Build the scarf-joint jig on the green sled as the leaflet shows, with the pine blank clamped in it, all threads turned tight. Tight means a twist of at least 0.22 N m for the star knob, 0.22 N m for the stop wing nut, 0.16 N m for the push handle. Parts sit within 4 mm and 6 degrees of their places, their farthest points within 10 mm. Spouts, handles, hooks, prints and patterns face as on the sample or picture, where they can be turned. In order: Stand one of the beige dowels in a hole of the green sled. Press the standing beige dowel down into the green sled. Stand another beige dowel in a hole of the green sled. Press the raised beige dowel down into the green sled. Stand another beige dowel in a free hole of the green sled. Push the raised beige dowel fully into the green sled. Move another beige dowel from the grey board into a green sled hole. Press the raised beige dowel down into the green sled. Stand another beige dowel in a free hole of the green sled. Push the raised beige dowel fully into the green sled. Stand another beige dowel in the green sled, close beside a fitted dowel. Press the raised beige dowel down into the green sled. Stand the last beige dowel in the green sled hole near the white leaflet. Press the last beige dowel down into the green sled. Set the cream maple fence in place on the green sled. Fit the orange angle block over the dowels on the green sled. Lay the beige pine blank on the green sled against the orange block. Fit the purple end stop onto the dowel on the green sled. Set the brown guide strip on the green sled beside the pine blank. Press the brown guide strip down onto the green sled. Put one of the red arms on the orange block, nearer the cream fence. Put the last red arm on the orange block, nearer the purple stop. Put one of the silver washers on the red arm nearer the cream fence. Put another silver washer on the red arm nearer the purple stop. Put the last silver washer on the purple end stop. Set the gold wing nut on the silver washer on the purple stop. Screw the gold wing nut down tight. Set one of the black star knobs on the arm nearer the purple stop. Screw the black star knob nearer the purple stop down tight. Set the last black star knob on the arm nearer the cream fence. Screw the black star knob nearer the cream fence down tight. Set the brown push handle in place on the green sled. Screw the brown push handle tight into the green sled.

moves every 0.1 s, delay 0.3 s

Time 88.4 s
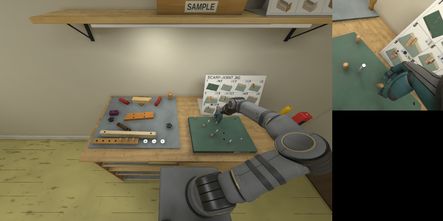C551 R590657358500596472501528596021t513522605i520554605m505555606e591576273 E500549

R433484503502492500500e482485503
R427493503503487501500
R425497503503483501500
R425499503504481501500
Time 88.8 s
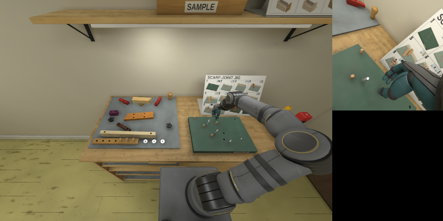C551 R581648358501596472499528596019t513523605i520555605m505555606e586571272 E500549

R425500502504480501500
R425500501504480502500e489498518
R425500499504480502500e489501520
R425500497504480502500
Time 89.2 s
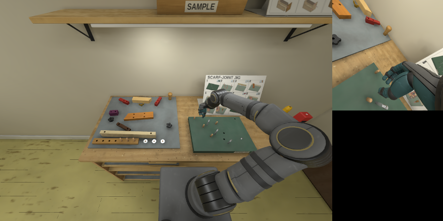C551 R558646359505597476483524596019t513524605i520555605m505554606e581568274 E500549

R425500495504480502500
R425500492504479503500
R426500490504479503500
R427500487504480504500e484504523
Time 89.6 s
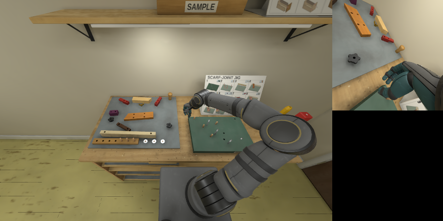C551 R535646360508598482463520591019t513524605i520555605m505554606e577567280 E500549

R428500484503480503500
R428499482503480504500
R429499479503480504500
R430499477503480504500
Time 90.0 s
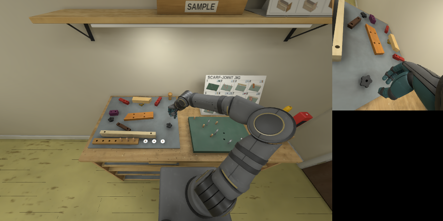C551 R511646357509599488443515581019t513524605i520555605m505554606e571567287 E500549

R431500474503480504500e475508523
R431500472503479504500
R432500470502479504500
R433499469502479504500
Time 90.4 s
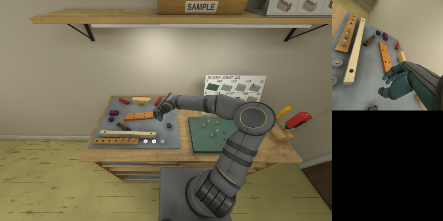C551 R488646351508599493426510567019t513524605i520555605m505554606e564569294 E500549

R434500468502480504500
R434500468502482504500
R434502468501483504500e460516517
R436509469501487504500e455517515
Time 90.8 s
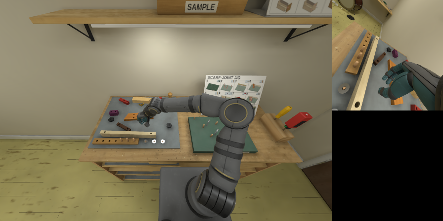C551 R466646342505600497413506548019t513524605i520555605m505554606e556572302 E500549

R440519471500490503500e453518512
R454533477e457516508
R470544485e464516506
R486542492e476513504
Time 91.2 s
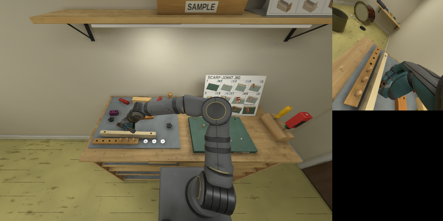C551 R445647332502600499405502531019t513524605i520555605m505554606e543576307 E500549

R495532497e486509502
R500519499e493505501
R501509500
hold
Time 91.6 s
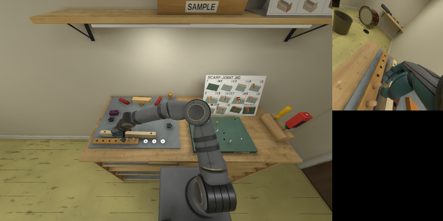C551 R433658326501600499404501526019t513524605i520555605m505554606e531582310 E500549

R501501501
hold
hold
hold
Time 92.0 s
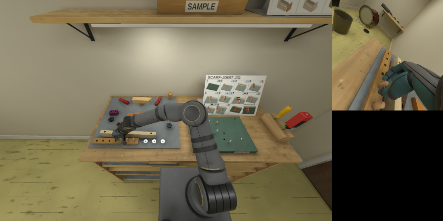C551 R432663326500600499404500526019t513524605i520555605m505554606e529583310 E500549

R501499500
hold
hold
R502498499
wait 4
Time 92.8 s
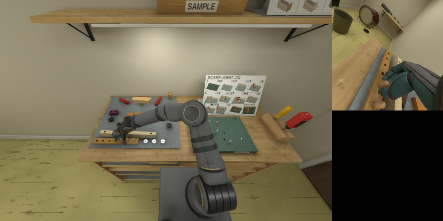C551 R433663326500600499404500526019t513524605i520555605m505554606e529583310 E500549

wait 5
Rt500505500i500495500m500494500
hold
Rt500505500i500494500m500494500
Rt500505500i500494500m500494500
Rt500505500i500494500m500494500
Rt500505500i500494500m500494500
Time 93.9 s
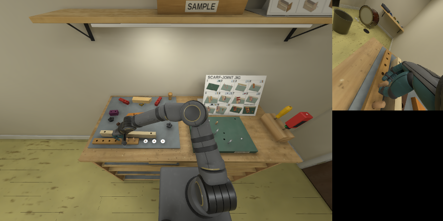C551 R433663326500600499404500526012t513527605i520552606m505551606e529582310 E500549

Rt500502499i500498499m500499499
R501500501t501507497i499497498m500498498
Rt501510496i499496497m500497497
hold
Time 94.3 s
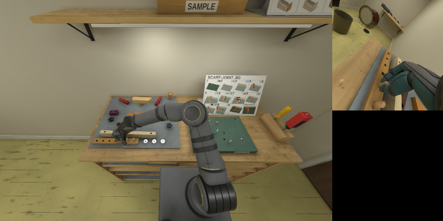C551 R433663326500600499404500526003t513530605i520547606m505545606e529582310 E500549

R501495500i499494498m500496498
R501486500
R502472500
R504454501
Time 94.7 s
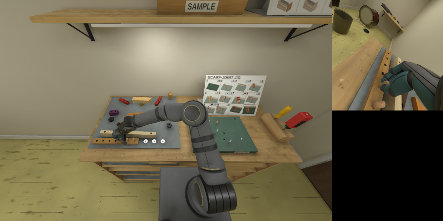C551 R433663326500600499404500526001t513532604i521546605m505545605e529583310 E500549

R510442503
R521439508e531484493
R535447513500501500500e541486494
R549461519
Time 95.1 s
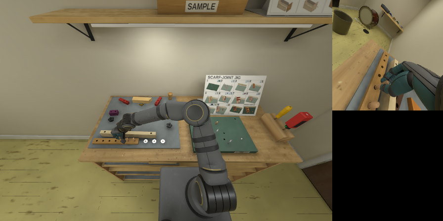C551 R433656326500600500404500526001t513532604i521546605m506545605e531580309 E500549

R560477522500502500500
R566489525500502500500
R568496525500503500500
R568499526500503500500e555508488
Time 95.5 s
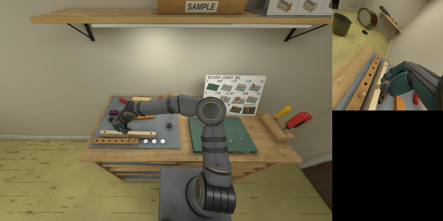C551 R441639329500600500404500527001t513532604i521546605m506545605e542576307 E500549

R569499525500504499500e553511487
R569500525499504499500
R570499523499504499500
R570500521499504500500
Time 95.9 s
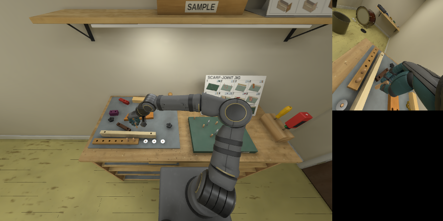C551 R462637337499600500405499530001t513532604i521546605m506545605e560575303 E500549

R571500518500504500500
R571500515500504500500
R571500512e540519470
R572500508500503499500e538520468
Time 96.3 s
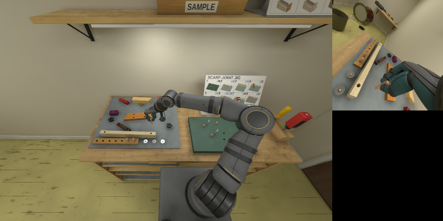C551 R484637345500600500406500534001t513532604i521546605m506545605e576580298 E500549

R572500504500503499500e535520465
R573500500500504499500e532519461
R572499497500504500500
R572500493499504500500
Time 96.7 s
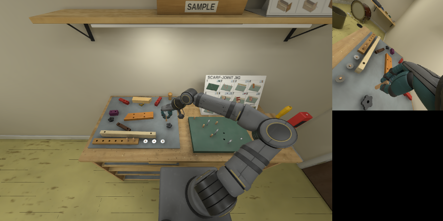C551 R506637349499600500407499537001t513532604i521546605m506545605e589585288 E500549

R571499490499504500500
R571500486499504499500
R570500483500504499500
R569500480500504499500e512518455
